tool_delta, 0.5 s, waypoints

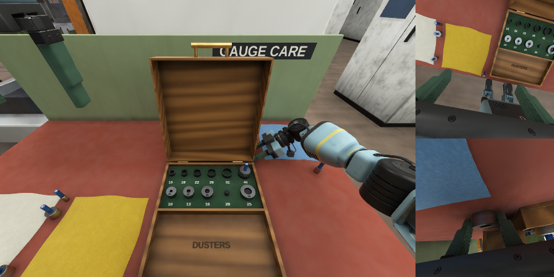R 195 498 463, -76 65 1, -1 0 -100, 43. L -231 93 190, 0 100 0, 100 0 0, 110. Base. Head 0 41. Camera 516, 0 66 75, 100 0 0

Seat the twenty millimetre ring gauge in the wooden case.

R513500481500500500490 L500500501 B500500500 E503501
